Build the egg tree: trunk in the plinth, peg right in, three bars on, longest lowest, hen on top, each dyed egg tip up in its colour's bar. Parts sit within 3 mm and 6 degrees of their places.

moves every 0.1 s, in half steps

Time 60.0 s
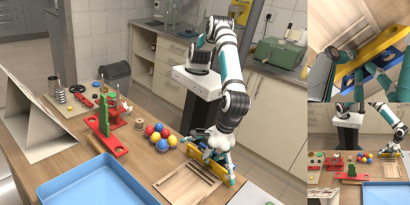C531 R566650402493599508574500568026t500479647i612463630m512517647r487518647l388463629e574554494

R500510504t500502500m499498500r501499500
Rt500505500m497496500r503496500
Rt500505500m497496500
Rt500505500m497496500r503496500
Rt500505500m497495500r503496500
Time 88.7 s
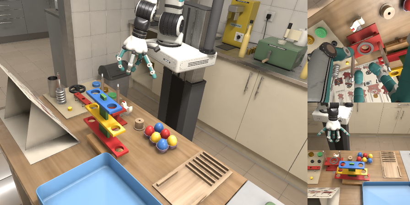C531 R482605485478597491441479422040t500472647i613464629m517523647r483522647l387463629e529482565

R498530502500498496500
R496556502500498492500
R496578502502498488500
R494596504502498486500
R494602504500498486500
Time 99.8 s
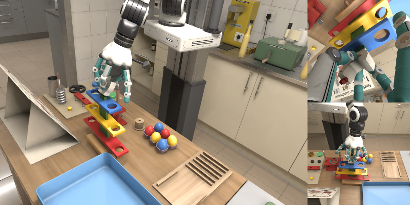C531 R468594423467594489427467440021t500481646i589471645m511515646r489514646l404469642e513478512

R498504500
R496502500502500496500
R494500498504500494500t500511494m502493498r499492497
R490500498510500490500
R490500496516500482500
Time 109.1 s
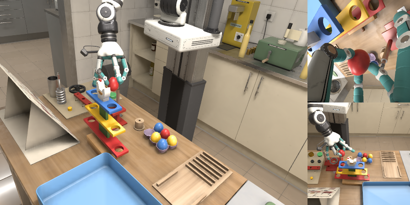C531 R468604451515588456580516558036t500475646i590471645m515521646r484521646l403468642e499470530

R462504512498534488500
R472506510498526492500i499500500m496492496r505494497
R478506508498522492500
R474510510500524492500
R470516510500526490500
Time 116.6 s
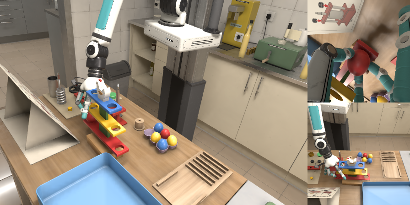C531 R449639443497589454597514522036t500474646i597468642m515521646r485521646l401468640e484495512

R498496500510498492500
R498500502508500494500
R500500504506500496500t500506497m497495498r503495498
R500500504t500502499m499498499r501498499
Rt500499500m500501500r500501500
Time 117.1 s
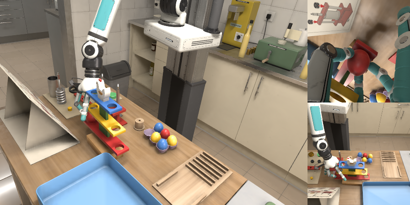C531 R449639443502592460597508523037t500473646i596469642m515521646r485521646l400468640e483496511

hold
Rt500499500m501501500r499501500
Rr499501500
Rt500497500m502502500r498502500
Rt500497500m502503500r498503500
Ri504499497m502503500l497499498
Ri509497494l494498495
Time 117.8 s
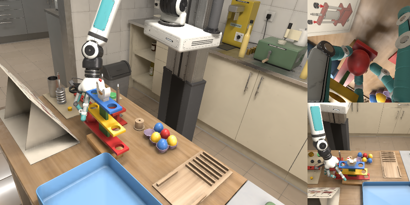C531 R449639443502592460597508523045t500469647i596469642m518524647r482525646l400468640e483496511

Ri513496490r499501500l495498496
Ri512496491l491497492
Ri507497493l490497492
Ri507498494m500501500l491497492
Ri506498494l494498495
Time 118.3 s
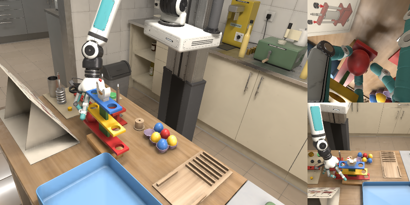C531 R449639443502592460597508523047t500469647i609465633m518525647r481526647l392465634e483496511

Ri503499497
Ri503499497l496499496
Rl497499497
R502498504496500500500i503499498l497499497
R502496504494498502500i504499496
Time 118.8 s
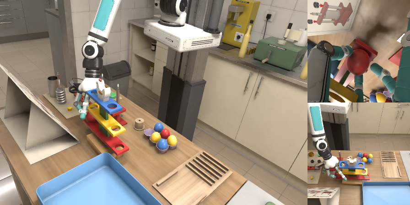C531 R449639443502591459597508523047t500469647i611464631m518526647r481526647l390464632e483496511

R502496504490496506500i502499498
R502496506488496508500
R502498508486498508500
R502496506486498510500
R502498504486496510500
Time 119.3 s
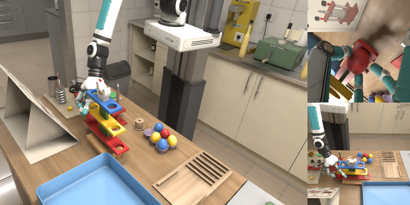C531 R449638443497586449595518525047t500469647i613463629m518526647r481526647l389464631e483495512

R502498504488498512500
R500500506490498510500
R502498506492498508500
R500498504496500506500
hold
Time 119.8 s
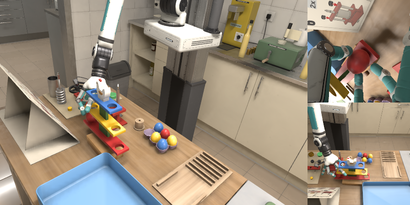C531 R449639444491582444593527524047t500469647i613463629m518526647r481526647l389464631e483495512

hold
Rt500502500m499498500r501499500
Rt500505500m497495500r503496500
Rt500508500m495493500r505493500
Rt500510500m494491500r506491500
Rt500502499m499499499r500500499
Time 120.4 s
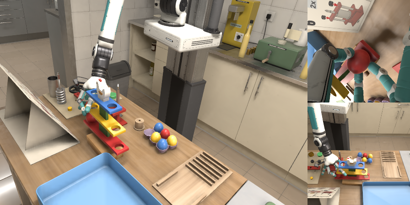C531 R449639444491582444593527524037t500474648i613463629m516522648r484521647l389464631e483495512

Rt500504497i499501501m498497497r501499498l500500499
Rt500507495i496502504m496495495r503496496l503501502
Rt500508496i493502506m496494496r504495497l506502505
Rm496493497r504494497l506502505
Rt500508497i494502505l504501503
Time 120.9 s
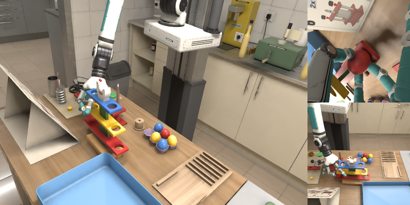C531 R449639444491582444593527524036t500474646i606465635m515522646r485521646l398467638e483495512

Ri494502505l502500502
R500498502502500498500i494502505r504495498
R502498500504500496500
R502496500508498494500l501501501
R500494498512498492500l503501502
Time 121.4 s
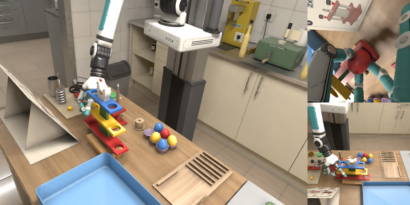C531 R449638443494585447594523526036t500474646i600467640m516521646r485521646l400467640e483495512

R498494498514498494500
R498496500512498494500l501500500
R500496500512500494500l501500500
R498496500512500494500l502501501
R498498500510500496500r503495498l504501502
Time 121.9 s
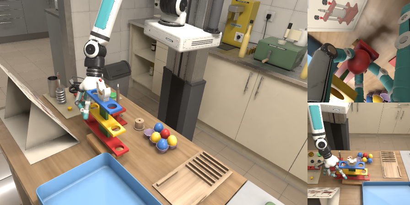C531 R449638443500591457595514529036t500474646i600467640m516521646r485521646l403469642e484495512

R498500502506500496500l505502502
R500500504504500498500
Rt500506497m496495498r502496498
Rt500502499m499498499r501499499l498499500
Rt500499500m501500500r500501500l497499499
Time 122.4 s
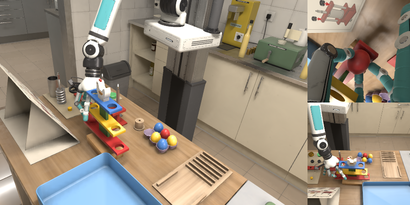C531 R449638443501592460595512529037t500474646i600467640m516522646r485522646l406470643e484495511

Rm501501500
Rt500499500r499501500
Rt500499500m501501500
Rt500497500m502502500r498502500
hold
Rt500497500i504499497m501502500l494498496
Ri506498495r499501500l488496492
Ri509497492r499501500l487496491
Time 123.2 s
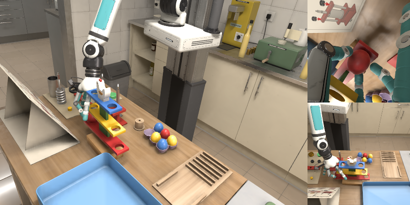C531 R449638443501592460595512529045t500469646i602467638m518525647r483525646l401468640e484495511

Rl488496491
Ri507498494
Ri505498496l495498496
hold
hold
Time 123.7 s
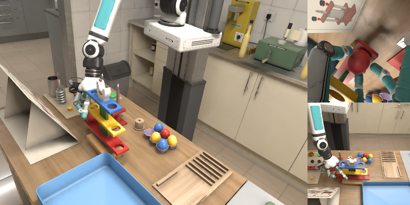C531 R449638443501592460595512529046t500469646i612463630m518525647r482525646l389464631e484495511

R500496506l498499498
R500492512
R500488518
R498484524i500500499l499500499
R498484528500502498500
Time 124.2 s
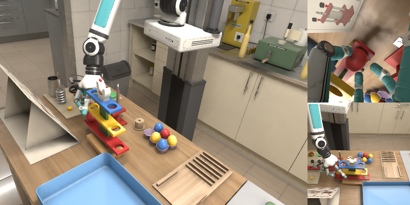C531 R448636446501592460595512529046t500469646i612463630m518525647r482525646l387463629e484493513

R496482530i501500499
R494482530498506494500i504499496
R494480530498512490500i504499496
R496470532498514486500
R498456534498516484500i503499497
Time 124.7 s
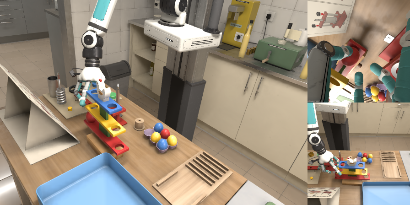C531 R447631453504591458597506522046t500469646i611464631m518525647r482525646l387463629e483488519

R506440538496512484500
R518430540496506486500
R528428536496494490500
R534434530498480496500
R542446520498466504500
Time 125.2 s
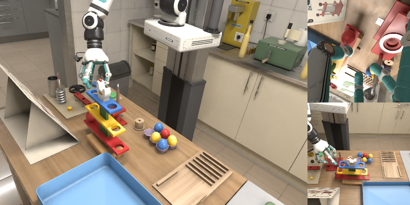C531 R453614462513589456597497522046t500469646i611464630m518525647r482525646l387463629e489476530

R548458514500454510500
R556468508502444514500
R562476503502440514500
R566490495502436516500
R566502491504436516500
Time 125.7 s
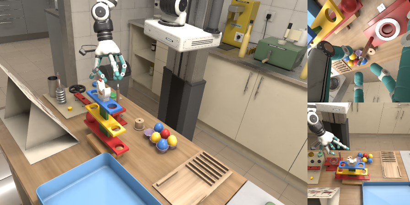C531 R468606463522591466574508567046t500469646i611464630m518525647r482525646l387463629e498470532

R566512485504436516500
R564518481504436516500
R562524477504436514500
R558528475502436514500
R556530474502434512500
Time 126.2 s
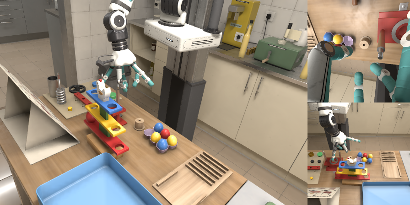C531 R484612458523596482527511596046t500469646i611464630m518525647r482525646l387463629e503473523

R554530472502434512500i501500499
R552532470502436510500i502499498
R548534470502436510500
R546536470502436508500
R546536472502436506500i501500499
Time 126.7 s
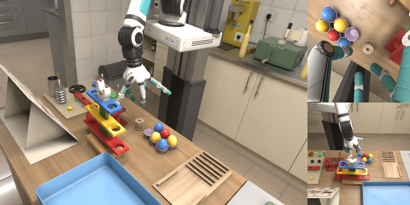C531 R498622449519598500460508591046t500469646i613463629m518525647r482525646l387463629e509481510

R546534470502436506500
R546534470502434506500
R546536470504434504500
R544538470504436504500
R542540472504438504500
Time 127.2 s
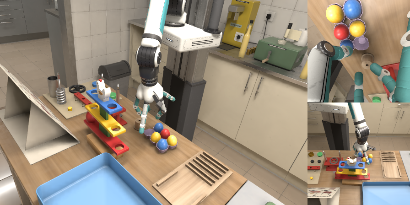C531 R510632440510599513414502552046t500469646i611464631m518525647r482525646l387463629e516493498

R540542476506442502500i502499498
R530534482504456502500
R518524490502472500500
R508512498500486500500i501500499
hold
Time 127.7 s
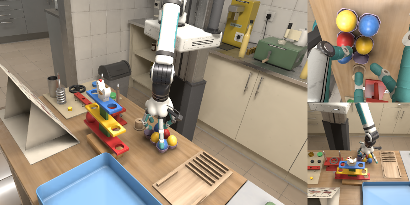C531 R516641435503598519402500518046t500469646i613463629m518525647r482525646l387463629e522502491

hold
hold
R500506502
R500516500502502500500i502499498
R500528498504504502500
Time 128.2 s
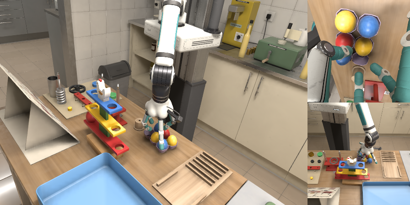C531 R516642435503598519402500518046t500469646i611464631m518525647r482525646l387463629e522504490

R500538498504504502500
R500542498502504502500i501500499
R500538498502504504500
R500530500502504502500
R500522502t500501500m499498500r501499500
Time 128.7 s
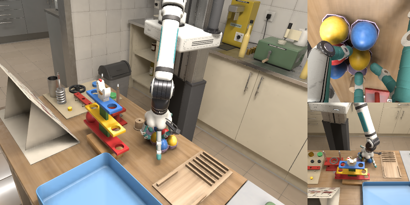C531 R516653434502597523403497522046t500469646i612464630m518525647r482525646l387463629e522514486

R500512502500502502500t500505500m497496500r503496500
R500504502t500508500m495493500r505493500
Rt500510500m494491500r506491500
R500498502t500501499m499499499r500499499
R500496502t500504497i499500500m498497497r502497497l503501503
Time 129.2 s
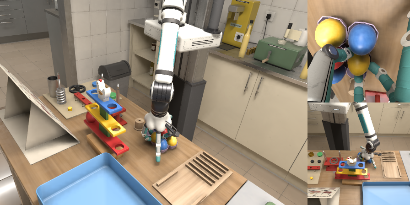C531 R516655434501597523403496523037t500473648i611464631m515521648r484521648l387463629e522515485

R500494502t500508494i497501503m496494495r504495495l506502505
R500482504t500510495i494502505l506502505
R498470506i494502505m495493497r505494497l506502505
R492458510498504500500i494502505l506502505
R482450518496508500500i494502504l506502505
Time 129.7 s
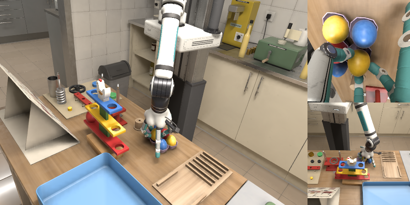C531 R515650435501597522403496524036t500474646i604466637m515521646r485521646l395466636e522511487

R468434528494512500500i496501503l506502504
R456420540490516502500l506502504
R446408548488522502500i497501502l505502503
R440402555488526502500i499500500l506502503
R436400555486528502500
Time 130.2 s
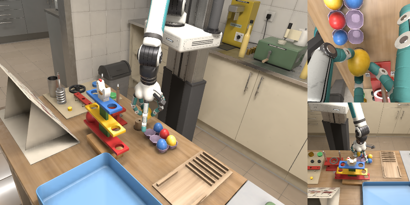C531 R503628445503599512409498541036t500474646i598468641m515521646r485521646l403469642e515488502

R436402553486530502500i499500501m495493496l505502503
R438410547488534502500i495502503l505502503
R440420541488536502500i495502503
R444436530490534500500i501500499r504494498l503501501
R450450522494532498500
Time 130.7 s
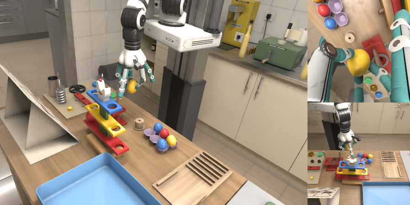C531 R488608455503600499424503565036t500474646i592470645m515521646r485521646l410471645e512470523

R452464514496532496500
R452472508496534496500
R446478502498536494500
R440486499500540492500
R428498493504544490500
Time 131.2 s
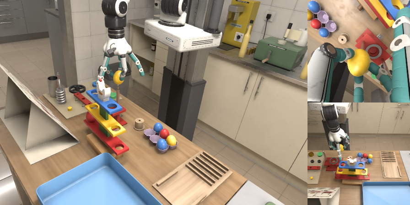C531 R474600457507600494448509585036t500474646i595469643m515521646r485521646l411471645e506470527

R418506487506546488500
R414518481510544484500
R416528477510540482500
R426534473510532484500
R438536471510522486500
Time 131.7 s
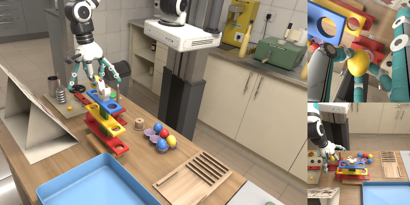C531 R453605451519598497487506599036t500474646i595469643m515521646r485521646l411471645e489484517

R458536466508508490500
R474536468506498492500
R488526478504492496500
R496516488502492498500
R500504496500494500500
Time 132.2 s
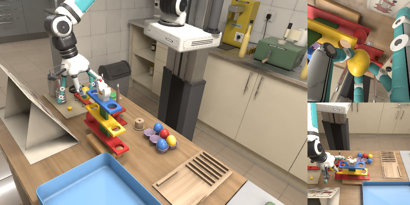C531 R444614444527596503490499599036t500474646i595469643m515521646r485521646l411471645e482500509

hold
R500498504498500500500
hold
hold
R506498496500502502500
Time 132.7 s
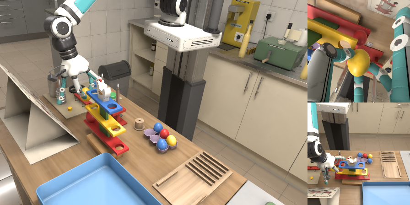C531 R444614443528596503488500599036t500474646i595469643m515521646r485521646l411471645e482500509

R512500490502504502500
R518502486
R522504486502502502500t500508497m496493497r505494497
R522508486
R522510490
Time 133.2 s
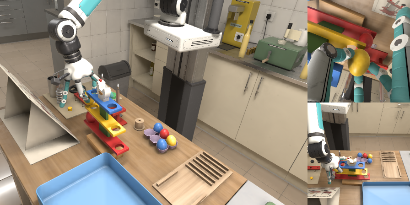C531 R448615439526596504491498600036t500474646i595469643m515521646r485521646l411471645e484502506

R520512494
R518512496
R512512498
R506510500t500507497i504499498m497495497r503495497
Rt500502499i501500499m499498499r501498499
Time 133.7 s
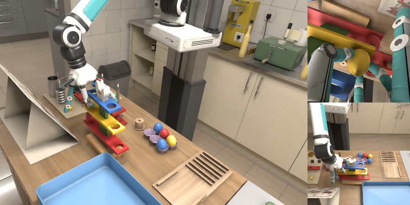C531 R452619437526596504491498600036t500474646i595469643m515520646r485521646l411471645e485503505

R502502504t500499500i499500500m500501500r500501500
Ri499500501r500501500
R502500504t500499500m501501500r499501500
Rt500499500m501501500r499501500
Rt500497500i502499499m503503500r498503500l496499498
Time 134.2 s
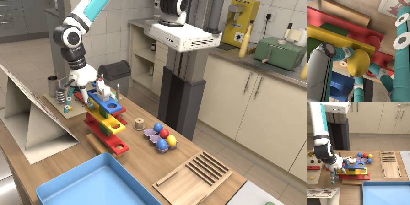C531 R452620437526596504491498600039t500472646i596469643m516522646r484522646l411471645e485503504

Rt500497500i503499498
hold
Ri506498496m500501500l491497495
Rl488496492
Ri511497492l487495492
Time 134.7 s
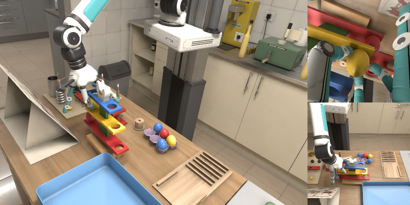C531 R452620437526596504491498600046t500469646i600467640m518525646r482525646l402468640e485503505

Ri507498495l489496492
Rl491497493
Ri507498494l495498495
Ri505498495l496499496
Ri505498495
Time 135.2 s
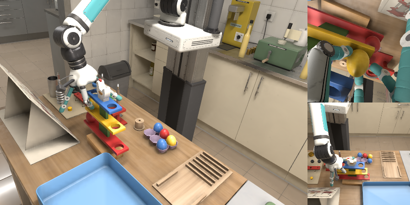C531 R452620437526596504491498600046t500469646i610464632m518525646r482525646l391465633e485503505

Ri503499497l498499498
R500494502l498499498
R498490502
R496482502l496499496
R494478504
